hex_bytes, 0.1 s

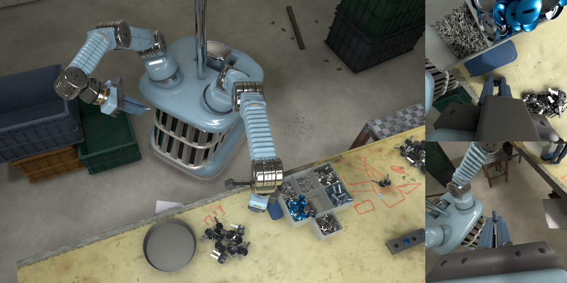R -219 901 680, 73 67 12, 16 0 -99, 10. L 147 1015 403, 0 100 0, -28 0 -96, 15. Camera 1028, 1 85 53, 100 -1 0

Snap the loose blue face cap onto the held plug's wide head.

800800800800800800F0B7F17EC7C1800800800E42
